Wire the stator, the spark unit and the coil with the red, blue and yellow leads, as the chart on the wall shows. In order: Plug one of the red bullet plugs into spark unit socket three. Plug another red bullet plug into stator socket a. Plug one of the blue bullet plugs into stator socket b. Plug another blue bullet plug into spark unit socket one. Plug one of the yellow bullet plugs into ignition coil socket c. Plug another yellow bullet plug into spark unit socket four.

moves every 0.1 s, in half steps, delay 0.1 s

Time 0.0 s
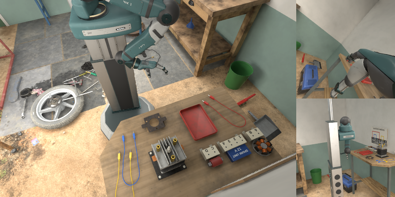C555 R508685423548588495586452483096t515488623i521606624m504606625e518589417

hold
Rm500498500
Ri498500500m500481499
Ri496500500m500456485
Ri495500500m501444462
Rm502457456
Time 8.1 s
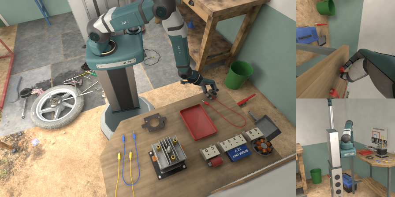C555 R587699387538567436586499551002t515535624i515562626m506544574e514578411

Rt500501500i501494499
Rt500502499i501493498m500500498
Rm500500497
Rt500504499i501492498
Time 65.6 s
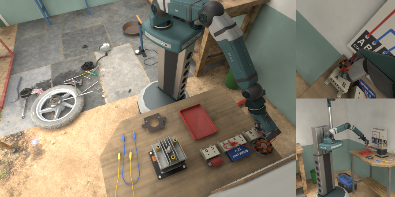C555 R627690327511599494549490414000t515537624i517557626m507545563e562591413

R498512502t504528488i506472486
R498510502t504531486i506469484
R498512500502500502500
Ri506469483
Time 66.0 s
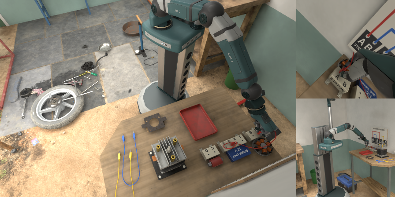C555 R627690327511599494549490414000t515537624i516556626m507545563e563591413

Rt504531485
R498510502
R498504500t504529486i505470484
R500498500
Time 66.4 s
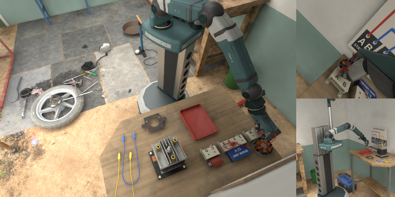C555 R627690327511599495549490413000t515538624i517556626m507545563e563591413

R500496498
R500492498t503526489i504473487
Rt502519493i502480492m500501499
hold
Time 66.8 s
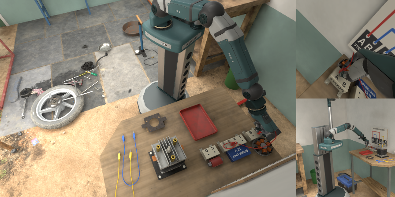C555 R627690327510599495549491413000t515537624i517556626m507545563e562591413

Rt503522492i499478490
Rt507522491
Rt509522490i494480489
Rt511524489i499474486
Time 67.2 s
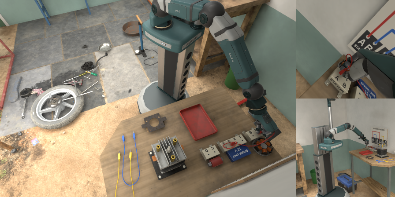C555 R627689327510599495549491414000t506541622i521554625m507546562e563591413

hold
R492500497t513520492i503478489m500499502
R492502497t511506498i500493496m500498507
Rt509493502i498507500m499498511
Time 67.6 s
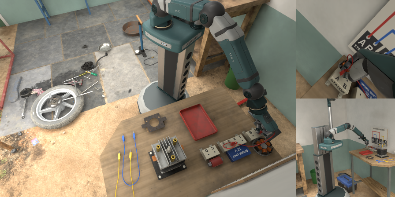C555 R628689327511599495549490414000t504540622i518554625m507545562e563591414

Rt509492501i498510500
Rt509492501i498509500m500500503
R500502502i498506500m500500502
Rt502498500i499502500
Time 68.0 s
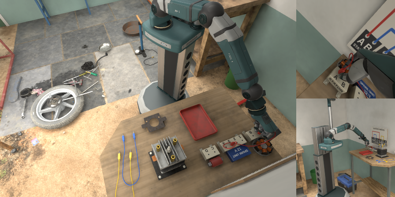C555 R626689326510599495549491413007t515531624i516563625m506543572e562591413

Rt499500500i500499500
Rt498504500i500498500
Rt499505500i501496500
Ri500496500
Rt500504500i500496500
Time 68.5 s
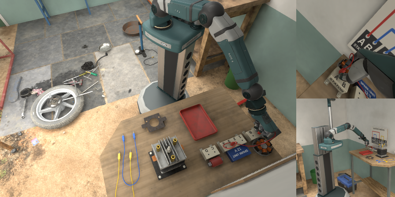C555 R627689327510599495549491413006t515532624i515563625m506543574e562591413

Rt500499500i500496500
R500498500i501496500
Rt500506498i501494498
Rt501513496i502489496m500500497
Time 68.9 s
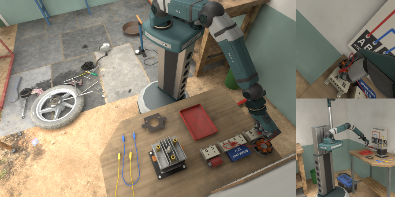C555 R627689327510599495549491413003t515533624i516559626m506543574e562591413

Rt501518495i502485494
Rm500500497
Rt502516495i503485494m500500497
Rt502517494i503484494m500500497
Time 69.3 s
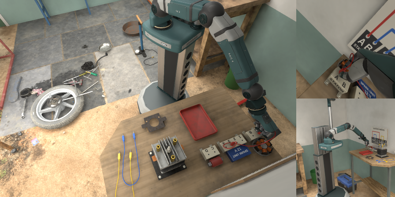C555 R627689327510599495549491413000t515536624i516557625m506543571e563591413

Rm500500497
Rt502518493i502483493m500500497
Rt502519493i503482493m500500497
R500500500i503481492m500500497
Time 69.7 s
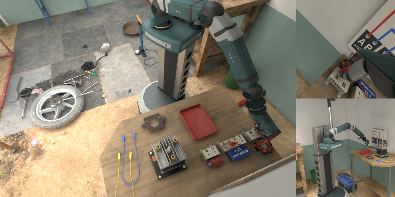C555 R627689327510599495549491413000t515536624i516557625m506544568e562591413

R500504500t502520492m500500497
R500508502t502521492i503480491
R498510502t502522491i504479491m500501498
R498512502t503525490i505476489
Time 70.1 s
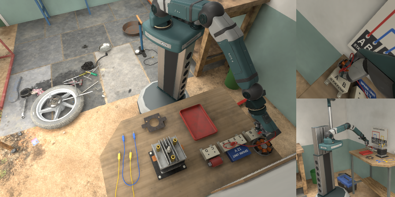C555 R627690327511599495549490413000t515537624i516557625m506544564e563591413

Rt503527488i504474487m500501499
hold
hold
R500506500t503525489i505475488
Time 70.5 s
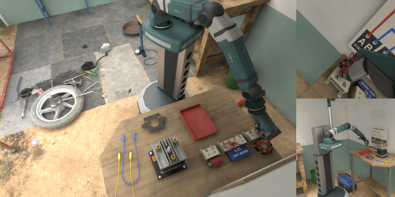C555 R627690327511599495549490413000t515537624i516557625m506545563e563592413

R500502500t502515495i503485494m500499503
R500500500t500501499i500499499m500500505
R500500500t500494500i499506500m500499510
Rt500493500i499506500
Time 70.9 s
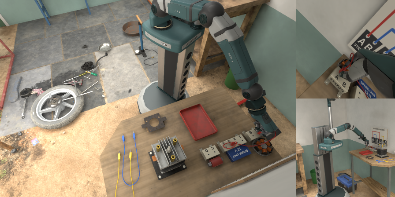C555 R627690327510599495549491413000t516537624i516558625m506544565e562591413

Rt499493501i499506501
Rt500497501i500502501m500500502
Rm500500501
R498496498t500499500i500501500m500500501
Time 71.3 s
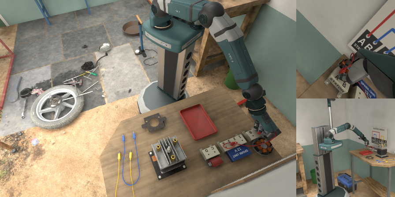C555 R627690327510599495549491413010t515529625i515564626m506543573e563591413

R483482491500502500500
R469464486500504500500
R459438489500506500500t500499500
R450424497500508498500
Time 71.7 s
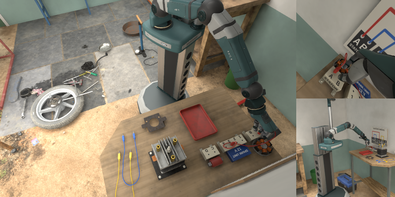C555 R622684325510599495547491412011t515528625i515565626m506544574e561588413

R423444515502516494500
R396476533501522490500
R382498540501526488500
R378510542503530486500
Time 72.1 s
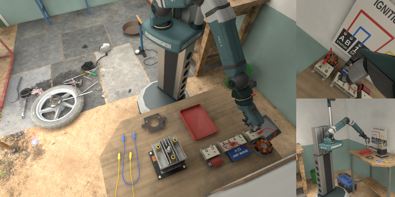C555 R604674329515599493535488407011t515528625i515565626m506544574e552571417

R376516538503532486500
R374516534501532486500
R374516528501534484500
R371516524501536484500
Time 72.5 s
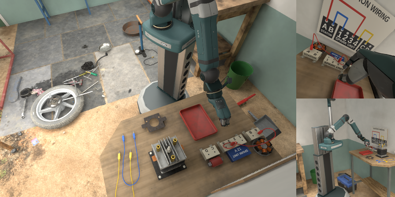C555 R578677337525596489510486401011t515528625i515565626m506544574e541561419

R371518518501536484500
R371518514499538484500
R371516512499538484500
R368516510497540484500
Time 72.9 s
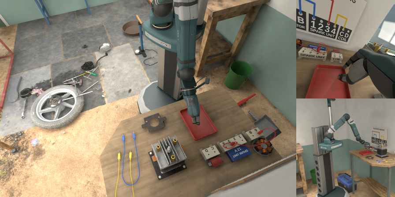C555 R554680340532593482484487402011t515528625i515565626m506544574e530558418

R368518508495540484500
R368518508495540484500
R368518508495540484500
R370516508493540484500
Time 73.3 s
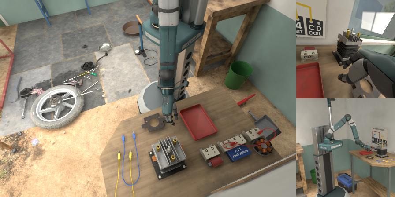C555 R527683342537588469454488412011t515528625i515565626m506544574e517559415

R370518504493540484500
R370518498493540484500
R369518494491538485500
R371516490489536487500
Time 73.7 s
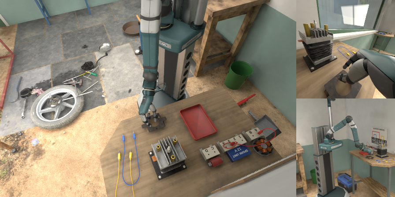C555 R496687342535580451426492434011t515528625i515565626m506544574e503564413

R373518484489536487500
R374518480489534487500
R386514479489530489500
R405512480491524491500
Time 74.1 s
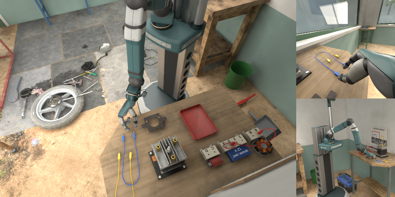C555 R472690338530573438412496453011t515528625i515565626m506544574e490571412

R427510485493518492500
R447506491494512494500
R472504498
R490500499498502500500
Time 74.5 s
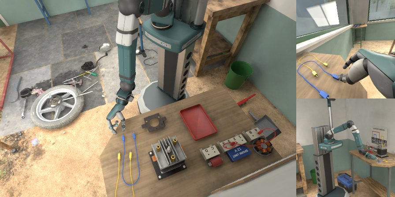C555 R456692334525567430406500466011t515528625i515565626m506544574e483577412

hold
R498500502
R500502500
R509506489500498500500
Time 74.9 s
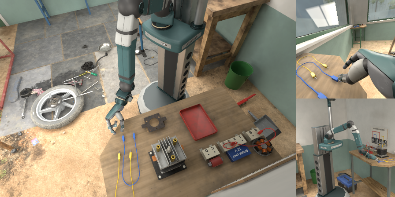C555 R455692334525567430406500467011t515528625i515565626m506544574e482578412

R519512479500496500500
R522518475502494500500
R523522477502494500500
R515524485
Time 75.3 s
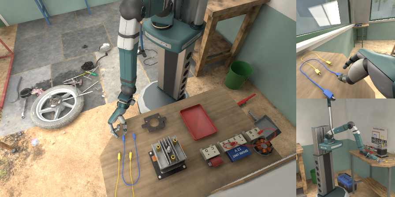C555 R459695329527567431407500463011t515528625i515565626m506544574e484581410

R508524493
R502514496
hold
R500504500500500500500
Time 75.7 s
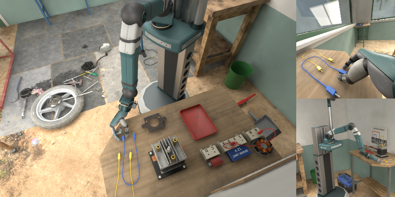C555 R460699328528567431407500462011t516528625i516565626m506544574e484585408

hold
Rt499505500i500494500
hold
Rt499506500i500493500
Rt499506500i500493500
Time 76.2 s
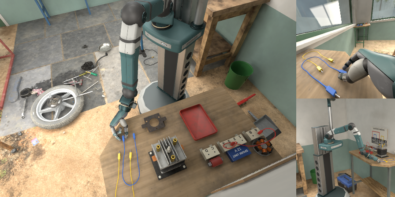C555 R460699328528567431407500462007t516531625i516562626m506544574e484585408

Rt499505500i501492500
Rt499506500i501491499
R502506502t499503499i501493498
Rt499503498m500500498
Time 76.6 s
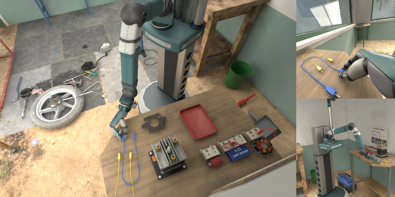C555 R460699328528567431407500463000t516535625i516557627m506544574e484585408

Ri501495498m500500497
hold
Rm500500498
hold
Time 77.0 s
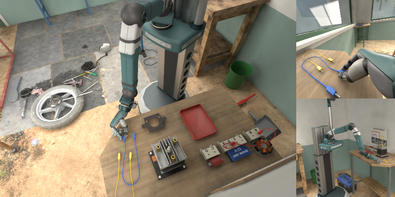C555 R460699328528566431407500462001t517533625i516555626m506544572e484585408

hold
R500502498516492507500
R500500496531482514500
R502498496535476518500
R502498496535472520500
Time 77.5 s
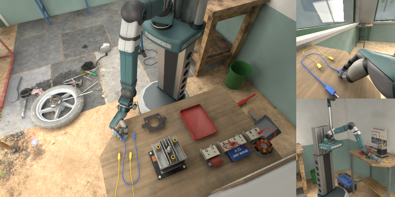C555 R460699327528573437409500459001t517533625i517554626m506544571e485582408

R500500496533470520500
R500500496531468522500
R502502496529466522500
R502502496527464522500
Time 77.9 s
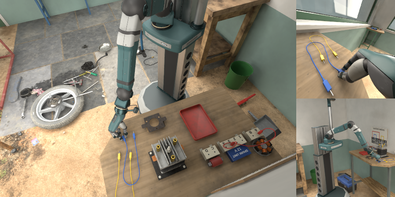C555 R460699327526589463420499441001t518532625i517554626m506544571e486579410

R502502498524462525500
R504502498520460525500
R504504498518460525500
R504504498516460525500
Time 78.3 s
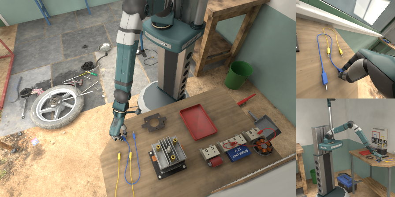C555 R460698327514598489442499418001t517532625i517554626m506544571e487579409

R506504500514460525500
R506504500512460525500
R504504502510460527500
R504506502508460530500
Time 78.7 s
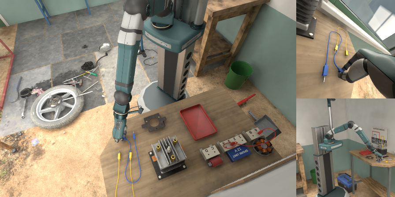C555 R461698326497600501469500405001t517532625i517554626m506544571e488579408

R506506504504460530500
R506506504502460530500
R504508504502462532500
R504508506500462532500
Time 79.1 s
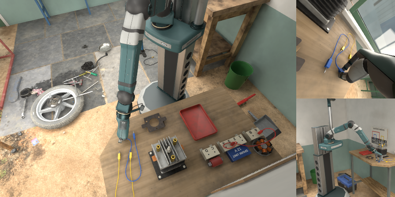C555 R461698326477597500495499400001t517532625i517554626m506544571e490578408

R504508506496464534500
R504510506492466535500
R504510506490468537500
R504508506488470537500
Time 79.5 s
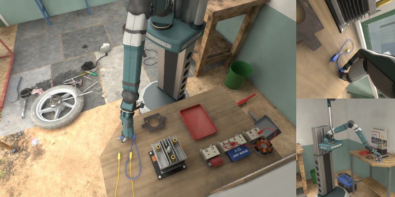C555 R461698327452587487525500403001t515532625i517554626m506544571e491578408

R504510506486474537500
R502508506486478533500
R502506504491488521500
R500504502
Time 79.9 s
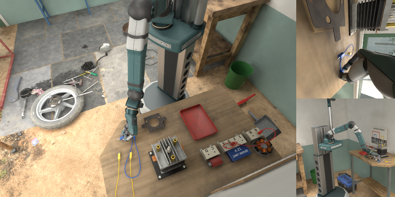C555 R462699327435569468544500410001t515532625i516554626m506544571e492581406

hold
hold
R500488500t503513497i501495498
R502468496t503521493i502488494m500500498
